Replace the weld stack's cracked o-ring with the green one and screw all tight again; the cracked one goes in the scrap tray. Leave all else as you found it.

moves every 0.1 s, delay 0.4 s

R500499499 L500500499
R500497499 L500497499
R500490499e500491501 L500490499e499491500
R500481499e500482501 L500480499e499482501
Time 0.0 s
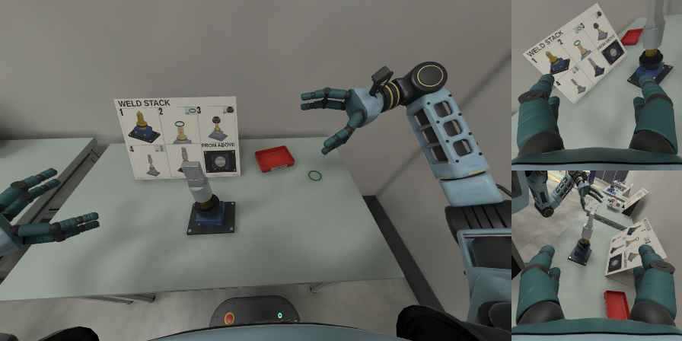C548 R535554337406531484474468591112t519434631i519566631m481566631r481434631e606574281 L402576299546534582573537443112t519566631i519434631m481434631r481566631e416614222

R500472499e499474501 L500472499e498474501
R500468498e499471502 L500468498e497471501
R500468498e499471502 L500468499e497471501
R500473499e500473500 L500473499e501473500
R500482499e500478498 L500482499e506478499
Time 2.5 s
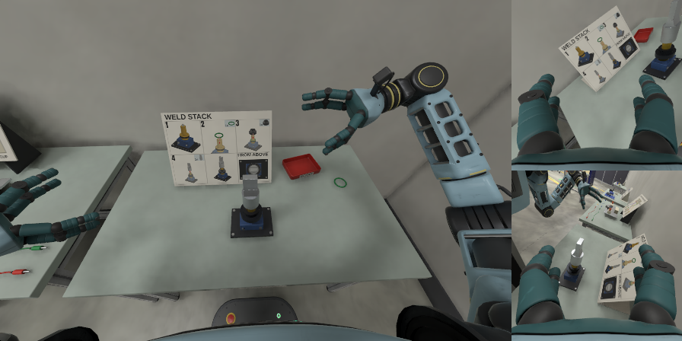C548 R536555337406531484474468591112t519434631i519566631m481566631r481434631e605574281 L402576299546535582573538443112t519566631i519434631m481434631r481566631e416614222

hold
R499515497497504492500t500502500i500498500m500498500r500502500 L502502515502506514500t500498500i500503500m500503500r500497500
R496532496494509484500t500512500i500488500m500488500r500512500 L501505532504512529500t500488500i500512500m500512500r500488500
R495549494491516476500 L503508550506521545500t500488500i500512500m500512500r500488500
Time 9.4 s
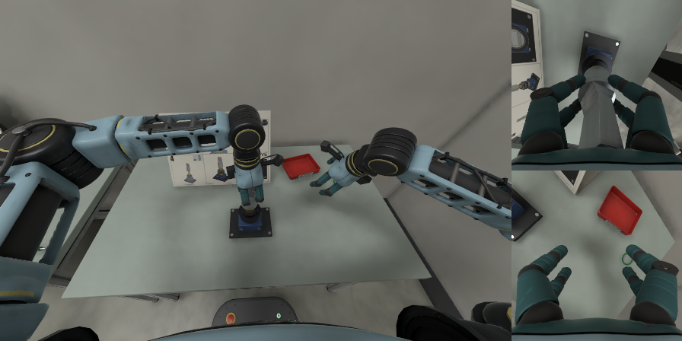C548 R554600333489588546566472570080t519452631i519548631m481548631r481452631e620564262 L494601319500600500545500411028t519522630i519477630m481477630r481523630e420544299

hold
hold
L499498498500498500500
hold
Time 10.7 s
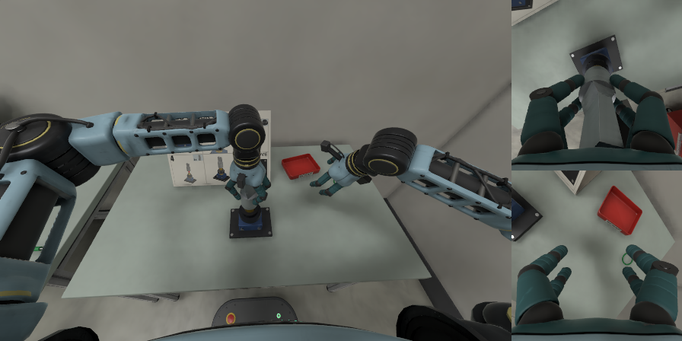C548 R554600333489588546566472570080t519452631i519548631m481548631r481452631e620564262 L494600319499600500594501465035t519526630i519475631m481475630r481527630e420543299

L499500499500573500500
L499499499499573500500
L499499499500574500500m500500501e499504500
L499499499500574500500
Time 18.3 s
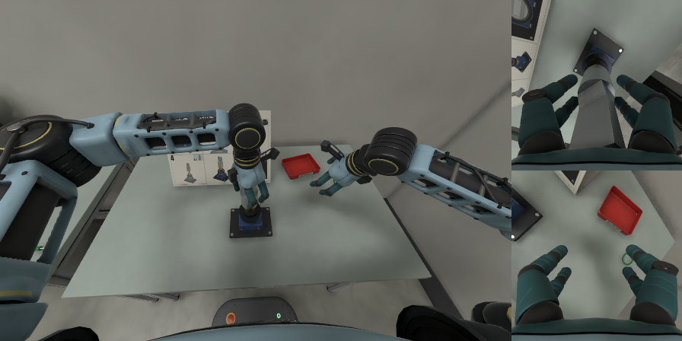C548 R554600334489588546566472570080t519452631i519548631m481548631r481452631e620564263 L494600318499600500536500407052t519534631i519466631m481466631r481534631e420544299

L499500499499574500500e500502500
L499500499500574500500
L499500499500574500500
L499499499500574500500
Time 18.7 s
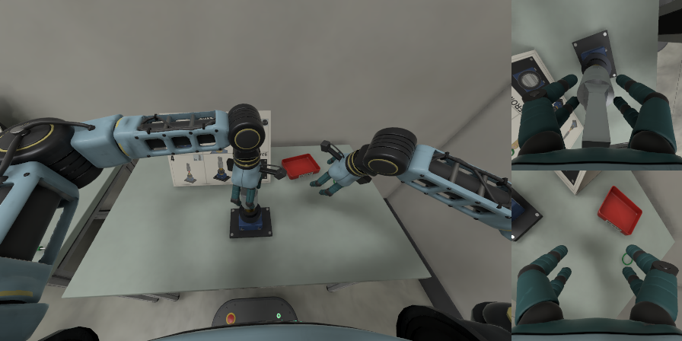C548 R554600334489588546566472570080t519452631i519548631m481548631r481452631e620564263 L494600319500600500453500412052t519534631i519466631m481466631r481534631e420545299

L499500499500574500500e502503501
L499500499500574500500
L499500499500574500500
L499500499500574500500e500501500
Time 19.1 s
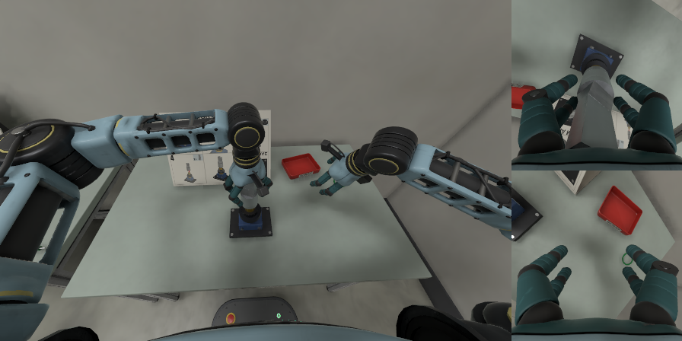C548 R554599334489588546566472570080t519452631i519548631m481548631r481452631e620564263 L494599319500600500403500477052t519534631i519466631m481466631r481534631e420546299

L499499499500574500500
L500499499500574500500
L500499499500574500500
L499500498500574500500e500501500
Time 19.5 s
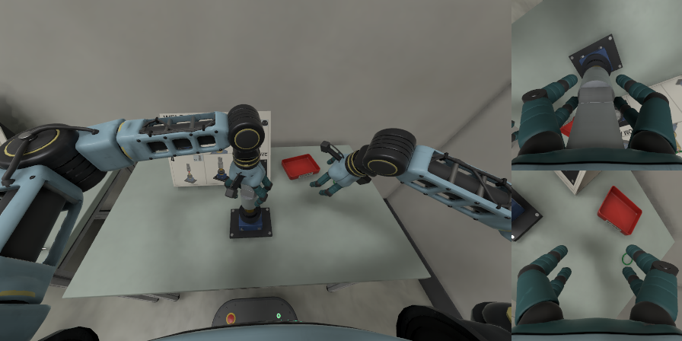C548 R554601334489588546566472570080t519452631i519548631m481548631r481452631e620564262 L494601319500600500419500558052t519534631i519466631m481466631r481534631e420548300

L499500498500574500500
L499499499501574500500
L499499499500561500500
L499499499500539500500
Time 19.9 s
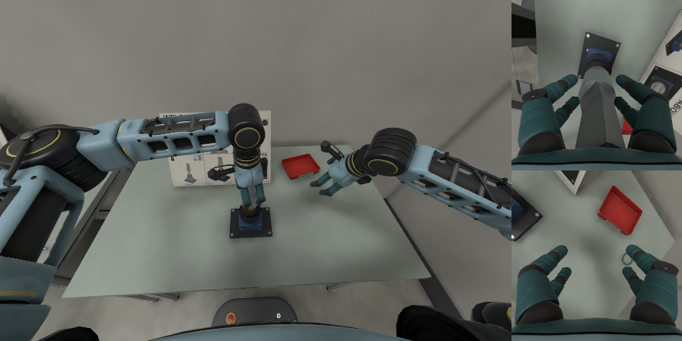C548 R554600334489588546566472570080t519452631i519548631m481548631r481452631e620564262 L495600319500600499490500600052t519534631i519466631m481466631r481534631e421548300

hold
hold
hold
hold
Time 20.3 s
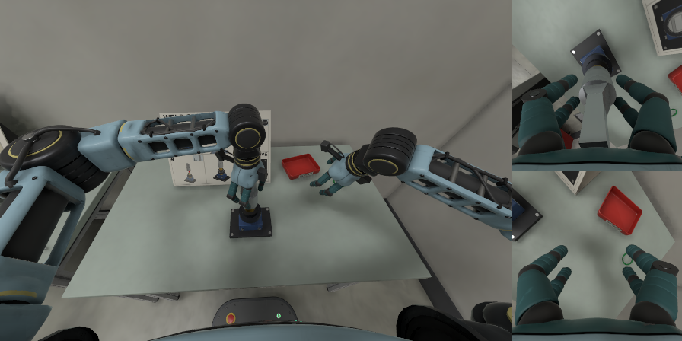C548 R554600334489588546566472570080t519452631i519548631m481548631r481452631e620564263 L494600319499600500564501577052t519534631i519466631m481466631r481534631e421548300

L499500499500498499500t500494500i500506500m500506500r500494500
L499500499500496499500t500488500i500512500m500512500r500488500
L499500499500493500500t500488500i500512500m500512500r500488500
L499499499501489500500t500490500i500511500m500511500r500489500e500497500
L499499499500472500500t500494498i500508498m500508498r500490497
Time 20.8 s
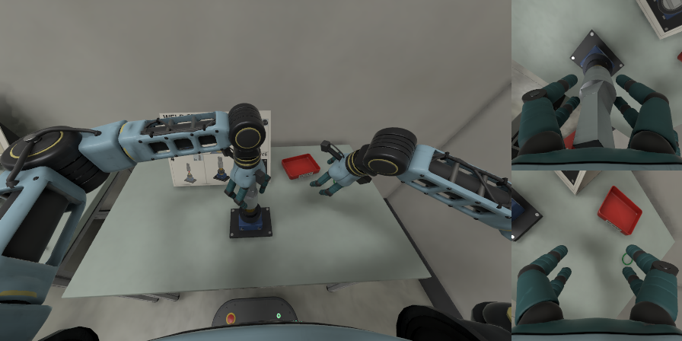C548 R554600334489588546566472570080t519452631i519548631m481548631r481452631e620564263 L494600319499600500570501571051t519534631i519466631m481466631r481534631e421549300

L498500498500453500500t500484493i500524490m500524490r500475489
L498500498500439500500t500477490i500534483m500534483r500466483e501496500
L498499499500433500500t499475489i500536481m500536481r500463481
L498498499501432500500t499475489i500536480m500537480r500462479
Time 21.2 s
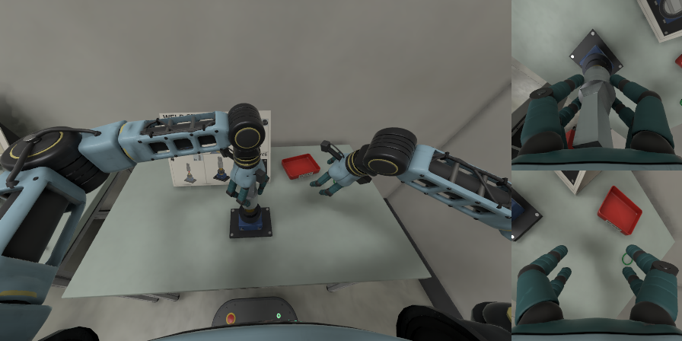C548 R554600334489588546566472570080t519452631i519548631m481548631r481452631e620564262 L494600319500600500564500577033t519525632i519475631m481475631r481525632e420548299

L498498499500431500500
L498498499500431500500
L498498499500431500500e500498500
L498498499500431500500
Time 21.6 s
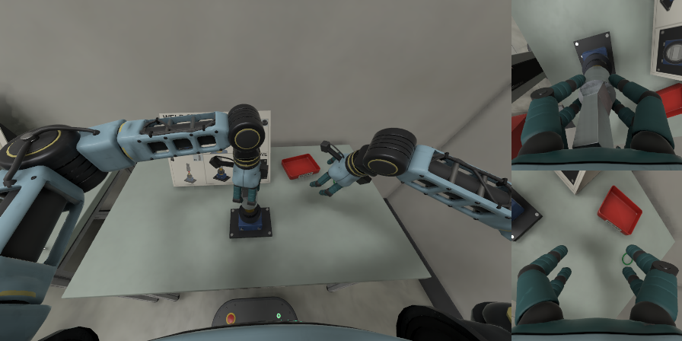C548 R554600333489588546566472570080t519452631i519548631m481548631r481452631e620564262 L494600319500600500502500600029t519523630i519478630m481477630r481523631e420547299

L498498498500431500500
L498498498500431500500e501496500
L498498498500431501500
L498498498500431501500
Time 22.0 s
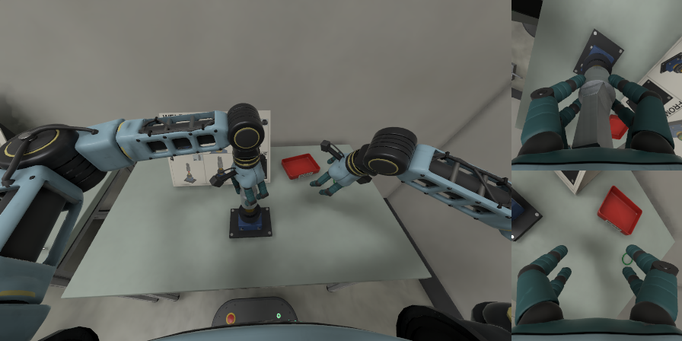C548 R554600333489588546566472570080t519452631i519548631m481548631r481452631e620564262 L494600319500600500430500572029t519523630i519478630m481477630r481523630e420547299

L498498498500431500500
L498498498500431500500e501496500
L498498498500431500500
L498498498500431500500
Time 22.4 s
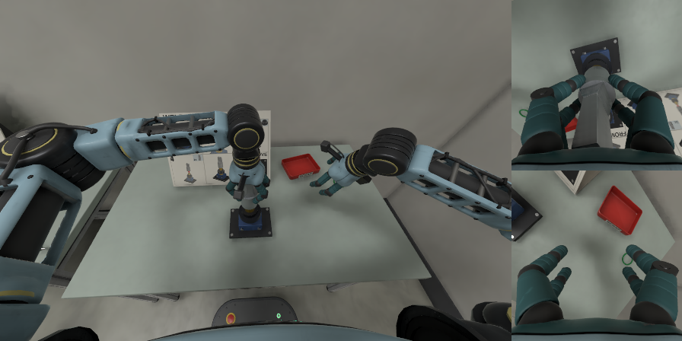C548 R554600333489588546566472570080t519452631i519548631m481548631r481452631e620564262 L494600318500600500400500500029t520523630i519478630m481477630r481523630e420546299

L498498498500431500500
L498498498500431500500e501496500
L498498498500431500500
L498498498500431500500
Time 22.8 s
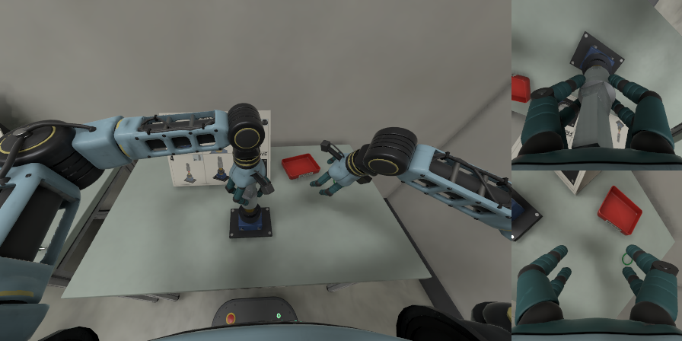C548 R554600333489588546566472570080t519452631i519548631m481548631r481452631e620564262 L494600319500600500430500429029t520523630i519477630m481477630r481523630e420545299

L498498498500431499500e501496500
L498498498500431499500
L498498498500431499500
L498498498500431500500e502495500
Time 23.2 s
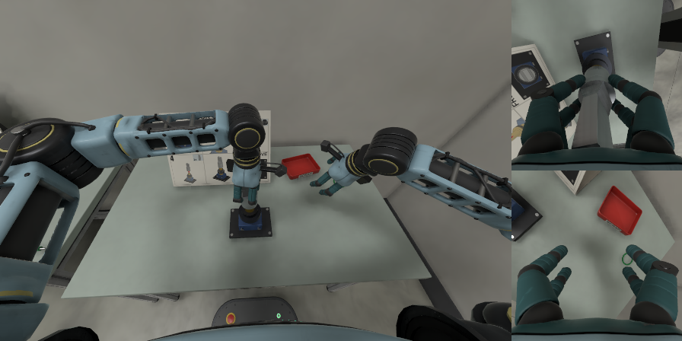C548 R554600333489588546566472570080t519452631i519548631m481548631r481452631e620564262 L494600319499600500501500400029t520523630i519477630m481477630r481523630e420545299

L499498498500435500500
L499498498500454500500
L499498498500475500500
hold
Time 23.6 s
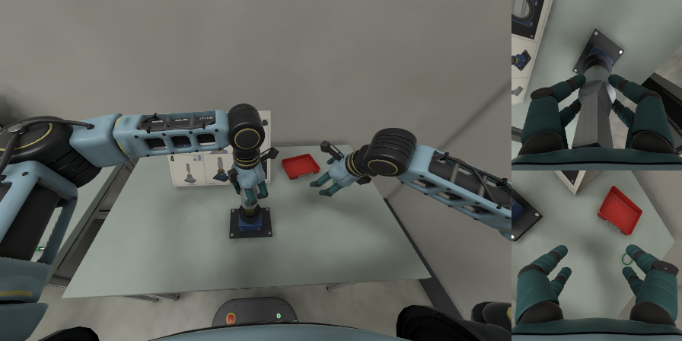C548 R554600333489588546566472570080t519452631i519548631m481548631r481452631e620564262 L494600319500600500572500431029t520523630i519478630m481477630r481523630e420544299

hold
hold
hold
L498498498500502499500t499487496i500520492m500520492r500480492
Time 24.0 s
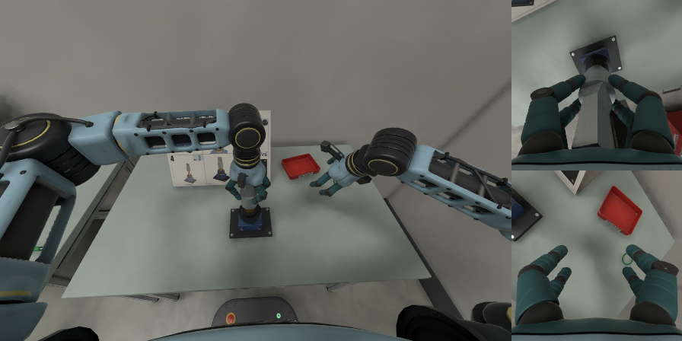C548 R554600333489588546566472570080t519452631i519548631m481548631r481452631e620564262 L494600319499600500597501474029t520523630i519478630m481477630r481523630e421543299

L498498498500503499500t500499500i500501500m500499500r500501500
L498498498500506499500t500502500i500498500m500498500r500502500
L499499498501512500500t500503500i500496500m500496500r500503500
L499499498500531500500t499508500i500491500m500491500r500508500
L499499498500551500500t499510500i500490500m500490500r500509500e500500500
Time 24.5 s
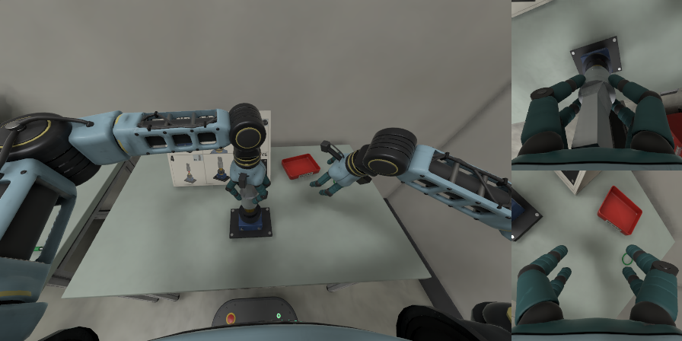C548 R554600333489588546566472570080t519452631i519548631m481548631r481452631e620564262 L494600319499600500597500474030t520523630i519477630m481477630r481524630e420543299

L499499499500566500500i500493500m500493500r500506500
L499499500500572500500t500502500i500497500
L499499500500573500500t500500501
L499499499500574500500t500499501
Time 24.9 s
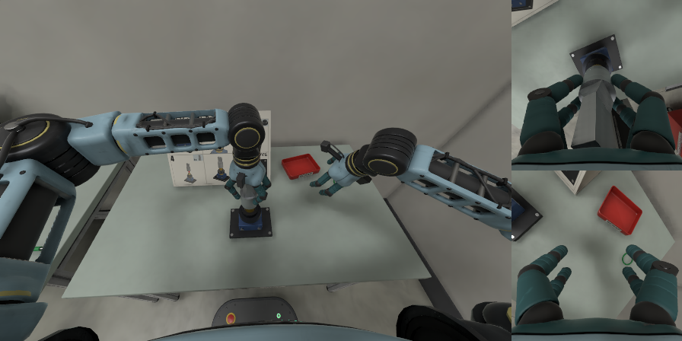C548 R554600334489588546566472570080t519452631i519548631m481548631r481452631e620564262 L494600319500600500589500455043t519530630i519471631m481471631r481530631e420543299

L499499499500574500500e499503500
L499498499500574500500
L499499499500574500500
L499499499500574500500e500501500
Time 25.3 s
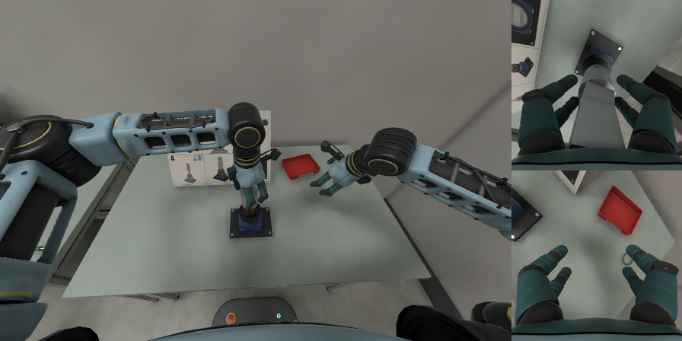C548 R554600334489588546566472570080t519452631i519548631m481548631r481452631e620564262 L494600319499600500529500404052t519535631i519466631m481466631r481534631e420544299

L499499499499574500500
L499499499500573500500
L500499499500573500500
L499499499500574500500e500502500
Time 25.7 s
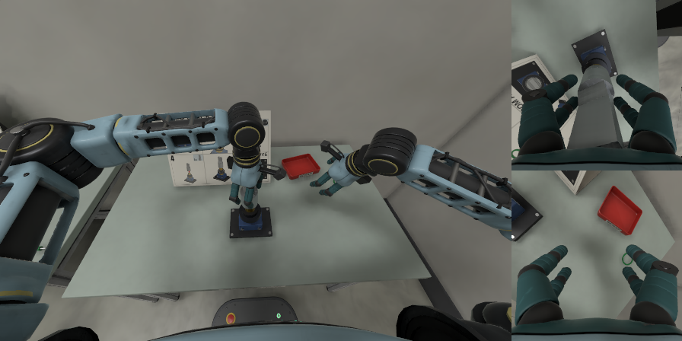C548 R554600334489588546566472570080t519452631i519548631m481548631r481452631e620564263 L494599319500600500447500415052t519534631i519466631m481466631r481534631e420545299

L499499499500574500500
L499499499500574500500
L499499498500574500500
L499499498500574500500e503500501
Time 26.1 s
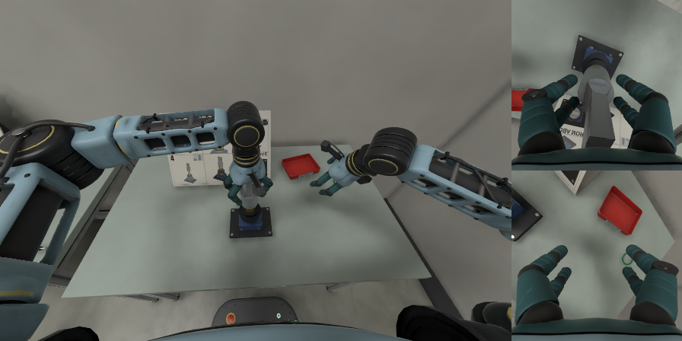C548 R554600334489588546566472570080t519452631i519548631m481548631r481452631e620564263 L494599319500600500401500484052t519534631i519466631m481466631r481534631e420546299

L499499499500574500500
L499498499501574500500
L499499499501574500500
L499499499501574500500e500501500
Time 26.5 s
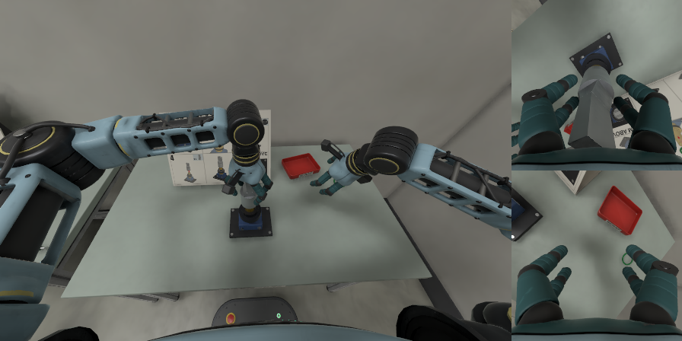C548 R554599334489588546566472570080t519452631i519548631m481548631r481452631e620564263 L494598319500600500423500564052t519534631i519466631m481466631r481534631e420547299

L499499499500573500500
L499499499500570500500
L499499499500550500500
hold
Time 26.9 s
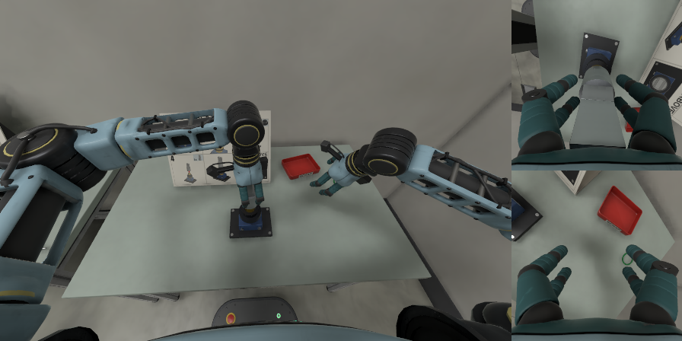C548 R554600334489588546566472570080t519452631i519548631m481548631r481452631e620564263 L494599319500600500497500600052t519534631i519466631m481466631r481534631e420548300

L499499499501510500500
hold
hold
hold
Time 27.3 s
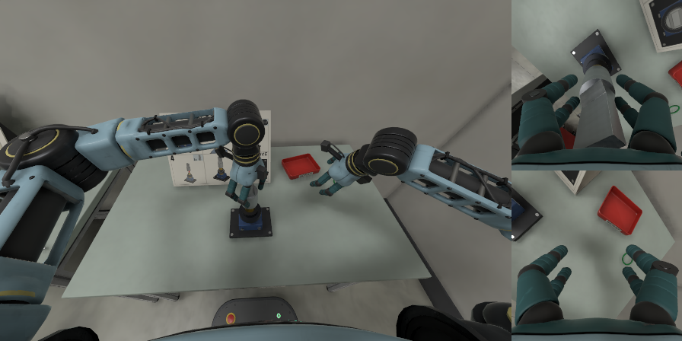C548 R554600334489588546566472570080t519452631i519548631m481548631r481452631e620564263 L494598319500600500564500577052t519534631i519466631m481466631r481534631e420548300

L500500498500497500500t500488500i500512501m500512501r500488501
L500500498500495500500
L500500498500493500500t500488500i500512500m500512500r500488500
L499500499500489500500t499500500i500506500m500506500r500499500
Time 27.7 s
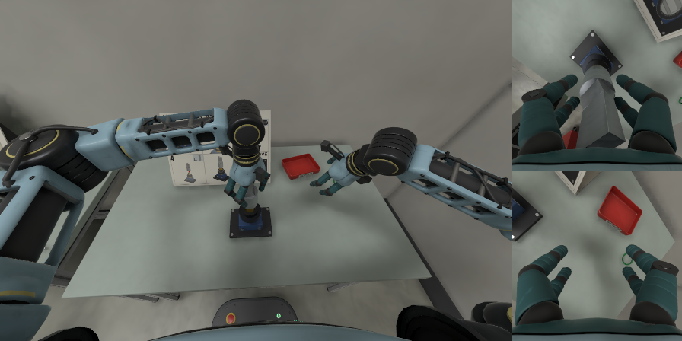C548 R554600334489588546566472570080t519452631i519548631m481548631r481452631e620564263 L494598319500600500567500574052t519534631i519466631m481466631r481534631e420548300

L499500498500473500500t500494498i500509497m500509497r500491497e500498500
L499499498500454500500t500482493i500525490m500525490r500474490
L499499499500440500500t500472488i500538481m500537481r500461480
L499499499500434500500t500471486i500540477m500539477r500458476e501496500
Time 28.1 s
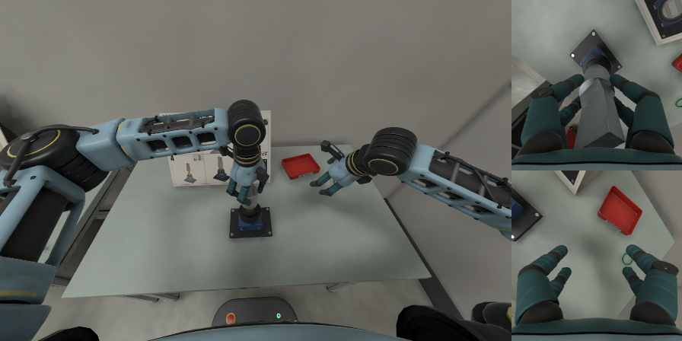C548 R554600334489588546566472570080t519452631i519548631m481548631r481452631e620564262 L495598319500600500562500579034t519525632i519475632m481475632r481525632e421548300

L498498499500433500500t499472487m500539478r500459477
L498498498500432500500t499473488
L498498498501432500500
L498498498501432500500
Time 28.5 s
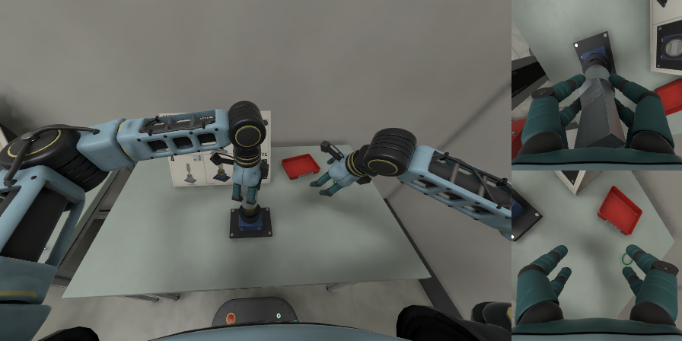C548 R554600333489588546566472570080t519452631i519548631m481548631r481452631e620564262 L495599318499600500508500600029t520523630i519477631m481478631r481523631e421548299

L498498498501432500500e501495500
L498498498500432500500
L498498498500432500500
L498498498500432500500
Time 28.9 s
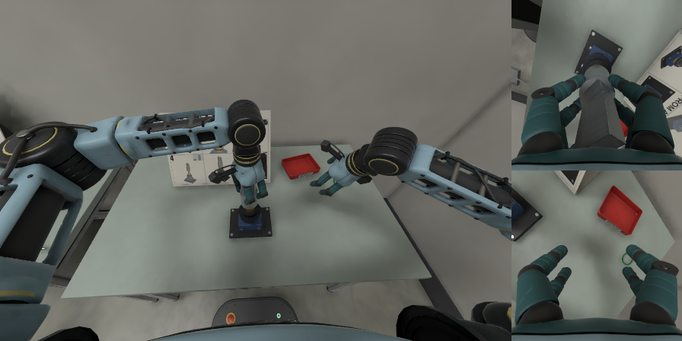C548 R554600333489588546566472570080t519452631i519548631m481548631r481452631e620564262 L495598318500600500435500576029t519523630i519477631m481478631r481523631e420547299

L498498498500432500500e501496500
L498498498500432500500
L498498498500432500500
L499498498500432500500
